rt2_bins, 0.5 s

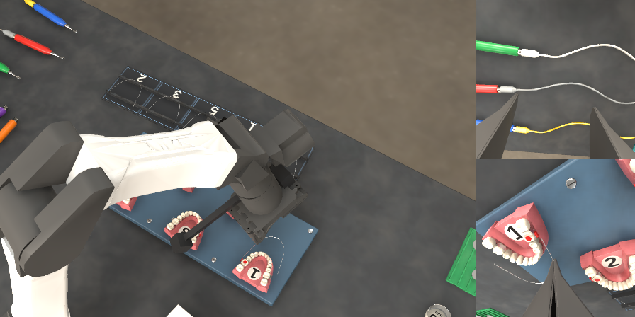R 386 -428 44, 26 -23 -94, 27 95 -16, 0. L 399 293 113, -2 -1 -100, -1 100 -1, 75. Camera 19 -637 931, 44 31 -84, 62 -79 4

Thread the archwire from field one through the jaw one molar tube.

0 128 126 128 129 127 127 255 128 128 128 128 128 128 0
